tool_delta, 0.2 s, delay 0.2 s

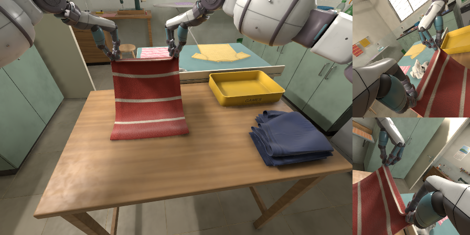R -9 243 684, -14 98 11, -80 -18 58, 0, tips 21 47 154, 31 63 155, 4 59 153. L -247 239 644, 10 98 15, -57 18 -80, 0, tips 18 -44 153, 30 -61 154, 7 -63 155. Base. Head -10 42. Camera 463, 0 67 74, 100 0 0

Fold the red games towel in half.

R524483462498500500500t505539482i497473487m503490494 L524518462502500500500t507461483i498524487m500514492 B500500500 E500500
